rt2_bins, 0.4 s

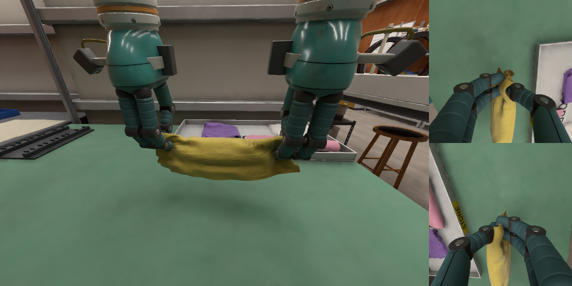R 397 -109 105, 15 -3 -99, -97 17 -15, 0, tips 0 -9 146, 12 2 146, -12 4 148. L 430 87 104, 15 -1 -99, 97 -17 15, 0, tips 0 11 145, 12 -3 146, -12 -2 147. Base. Head 0 26. Camera 200 0 210, 90 0 -44, 0 -100 0

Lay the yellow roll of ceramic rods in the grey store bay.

0 142 128 129 128 124 128 255 128 128 128 128 128 128 128 128 128 142 128 129 126 124 128 255 128 128 128 128 128 128 128 128 128 128 128 128 128 128
